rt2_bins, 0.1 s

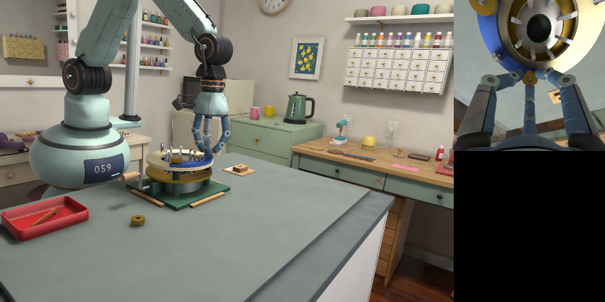R 501 57 130, 1 0 -100, -55 84 0, 21, tips 0 -18 147, 18 9 147, -15 10 147. Base. Camera 1036 -553 334, -59 76 -25, 78 63 7

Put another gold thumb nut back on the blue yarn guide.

0 128 128 128 128 128 101 244 128 128 128 128 128 128 128 128 128 128 128 128
